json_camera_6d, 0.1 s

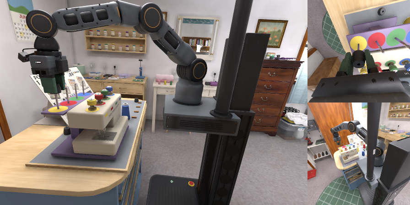R -332 -49 495, -4 94 33, 4 -33 94, 32. Base. Camera 406, 5 -94 -33
{"arm": {"position": [-0.332, -0.049, 0.495], "rotation": [-0.998, -0.055, 0.021, 0.038, -0.328, 0.944], "gripper": 0.032}, "base": [0.000, 0.000, 0.000]}

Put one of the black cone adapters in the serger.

{"arm": {"position": [-0.332, -0.046, 0.497], "rotation": [-0.998, -0.055, 0.021, 0.038, -0.329, 0.944], "gripper": 0.021}, "base": [0.000, 0.000, 0.000]}
